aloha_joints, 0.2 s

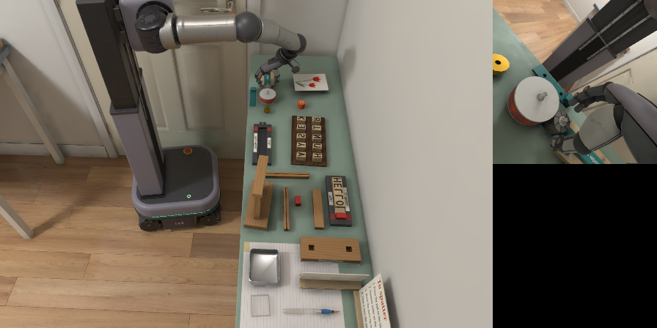R joints 97 9 40 64 -29 -80 -144, 452 -46 46, -1 0 -100, -99 14 1, 48, tips 12 9 105, 20 70 105, 5 69 105, -8 34 55. Torso joints 802. Base. Camera 234 -1249 1075, 7 61 -79, 99 -11 0
[1.701, 0.153, 0.699, 1.118, -0.500, -1.399, -2.505, 0.60, 0.012, 0.009, 0.105, 0.020, 0.070, 0.105, 0.005, 0.069, 0.105, -0.008, 0.034, 0.055, 0.802, 0.000, 0.000, 0.000]

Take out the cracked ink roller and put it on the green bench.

[1.680, 0.145, 0.696, 1.098, -0.502, -1.394, -2.512, 0.48, 0.013, 0.014, 0.105, 0.020, 0.065, 0.105, 0.005, 0.064, 0.105, -0.008, 0.034, 0.055, 0.802, 0.000, 0.000, 0.000]
